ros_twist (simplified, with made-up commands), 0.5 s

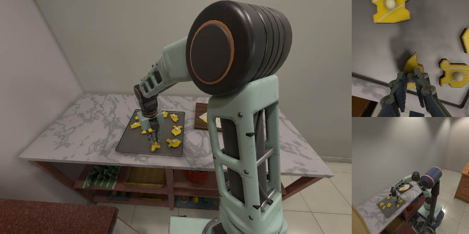R 404 271 58, 1 0 -100, 53 -85 0, 16. Base. Camera 4 140 583, 74 5 -67, 6 -100 0

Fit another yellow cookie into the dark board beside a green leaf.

twist: {linear: {x: 0.073, y: -0.122, z: 0.071}, angular: {x: 0.00, y: -0.01, z: -0.61}}
gripper: {position: 0.014}
cmd_vel: {linear: {x: 0.000, y: 0.000}, angular: {z: 0.000}}
